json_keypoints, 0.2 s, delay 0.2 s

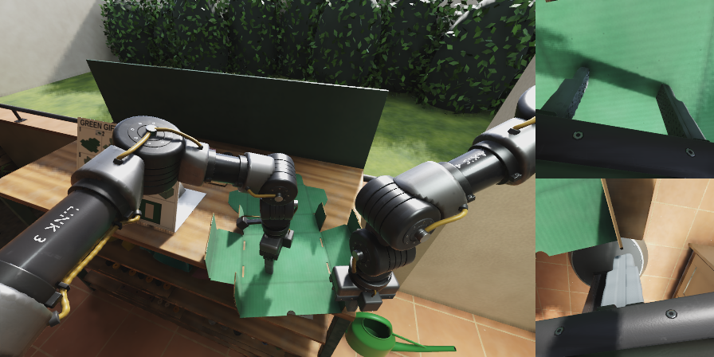R 362 -165 928, 0 0 -100, 9 -100 0, 0. L 505 4 875, 0 0 -100, 96 -29 0, 77. Base. Head 3 39. Camera 133 5 1455, 78 4 -63, 5 -100 0
{"right": {"points": [361.5, -164.9, 1047.6, 360.8, -155.0, 927.6, 362.6, -174.9, 927.6]}, "left": {"points": [505.1, 3.4, 994.8, 551.8, -10.2, 874.8, 458.6, 17.5, 874.8]}, "base": [0.0, 0.0, 0.000], "head": [0.050, 0.680]}

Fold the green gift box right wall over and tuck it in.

{"right": {"points": [400.0, -160.4, 1071.7, 399.0, -150.3, 951.7, 400.8, -170.4, 951.7]}, "left": {"points": [505.7, 3.3, 984.7, 552.1, -10.4, 864.6, 458.6, 17.6, 864.9]}, "base": [-0.2, 0.0, 0.000], "head": [0.048, 0.680]}
